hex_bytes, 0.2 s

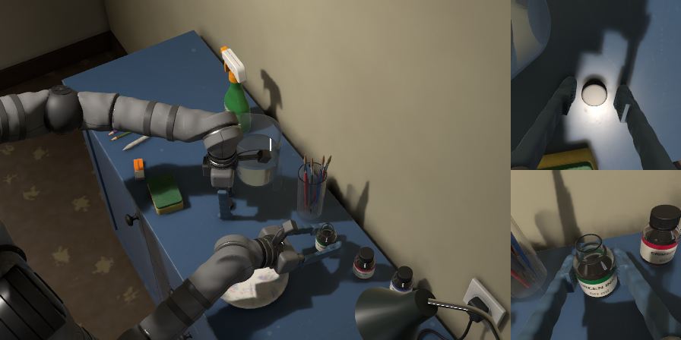R 141 1288 861, 82 37 44, 47 0 -88, 40. L -91 1315 984, 0 100 0, -4 0 -100, 50. Camera 2131, -1 77 64, 100 2 0

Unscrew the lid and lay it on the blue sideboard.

83884F9077D7800816C097FF7FF8008008007FF98D
